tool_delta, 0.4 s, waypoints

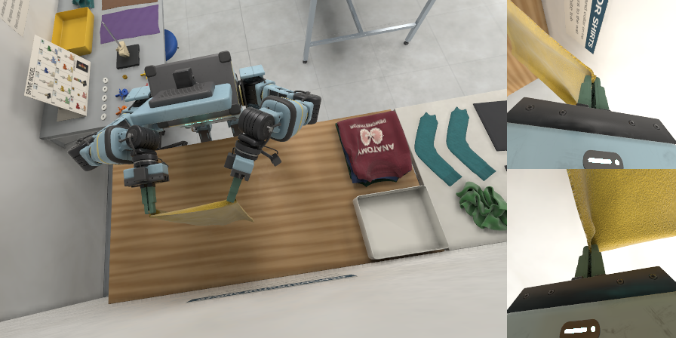R -350 691 124, 15 17 -97, 99 2 16, 3. L -119 682 155, -37 51 -78, 9 -82 -57, 4. Base. Camera 1270, -8 94 32, 100 9 0

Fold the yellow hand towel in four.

R500500500500500500498 L500500500500500500497 B500500500
